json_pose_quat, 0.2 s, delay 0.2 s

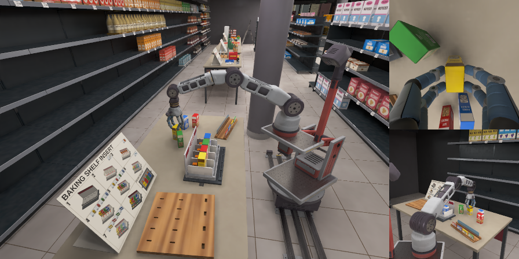R 954 -363 96, 0 0 -100, 52 -85 0, 33, tips 18 -23 147, 18 26 147, -18 26 147, -18 -23 147. Base. Camera 1408 766 747, -41 -77 -49, -87 48 -4
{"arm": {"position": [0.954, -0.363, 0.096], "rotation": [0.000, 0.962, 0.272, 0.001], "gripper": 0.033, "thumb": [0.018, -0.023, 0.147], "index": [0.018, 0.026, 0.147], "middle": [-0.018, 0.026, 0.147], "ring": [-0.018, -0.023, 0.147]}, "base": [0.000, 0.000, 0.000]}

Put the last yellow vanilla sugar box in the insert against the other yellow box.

{"arm": {"position": [0.954, -0.363, 0.116], "gripper": 0.015, "thumb": [0.018, -0.005, 0.141], "index": [0.018, 0.003, 0.139], "middle": [-0.018, 0.003, 0.139], "ring": [-0.018, -0.003, 0.140]}}
